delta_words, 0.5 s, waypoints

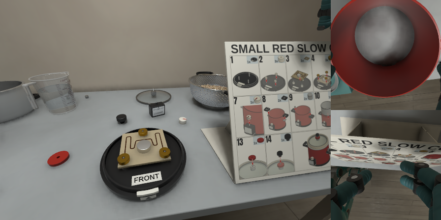R 323 -31 292, 0 100 -1, 96 0 26, 40, tips 0 -29 145, 12 28 146, -12 28 146. L -590 89 222, 1 100 0, 100 -1 -7, 126, tips 0 82 142, 12 -80 143, -12 -80 143. Base. Head -8 29. Camera 270, 0 48 88, 100 0 0

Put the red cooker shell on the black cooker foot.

R right 0 tipaway 0 open 1t500500500i500500500m500500500 L left 2 down 16 near 3 ccw 1t500500500i500500500m500500500 B500500500
